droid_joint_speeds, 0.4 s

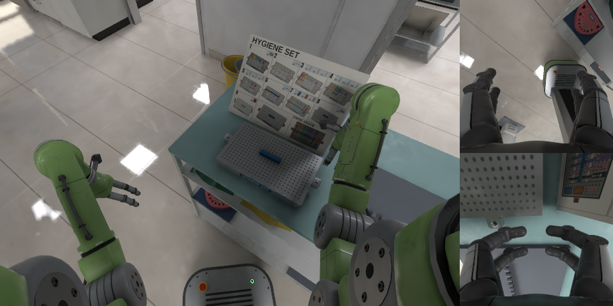R joints 27 -15 72 60 109 158 122, 441 -385 939, -1 -2 -100, 78 -62 0, 27, tips 18 -21 131, 18 22 131, -18 22 131, -18 -22 131. L joints 25 -33 70 79 66 -155 131, 381 334 904, 0 0 -100, 0 -100 0, 126, tips 18 74 147, 18 -74 147, -18 -74 147, -18 74 147. Torso joints 726. Base. Head -6 57. Camera 102 -7 1559, 54 -5 -84, -10 -100 0

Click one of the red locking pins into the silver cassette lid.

[0.60, 0.25, -0.12, -0.18, 0.10, -0.16, -0.45, 0.78, 0.000, 0.000, 0.000, 0.000, 0.000, 0.000, 0.000, 0.000, 0.000, 0.000, 0.000, 0.000, 0.00, 0.00, 0.00, 0.00, 0.00, 0.00, 0.00, 0.00, 0.000, 0.000, 0.000, 0.000, 0.000, 0.000, 0.000, 0.000, 0.000, 0.000, 0.000, 0.000, 0.000, 0.000, 0.000, 0.000, 0.00, 0.00]
